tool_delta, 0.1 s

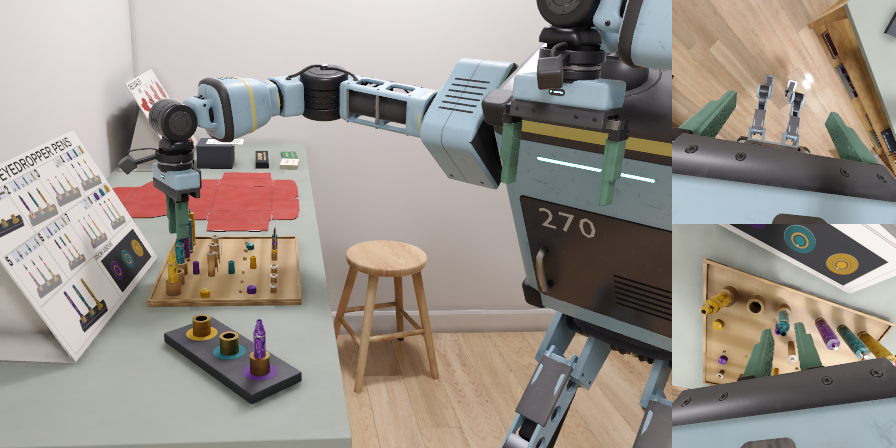R -288 428 1207, 0 100 0, -58 0 81, 27. L 259 200 757, 0 100 0, -71 0 71, 110. Base. Camera 526, 1 32 95, 100 -2 0

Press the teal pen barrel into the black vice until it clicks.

R500500525500500500500 L500500500 B500500500
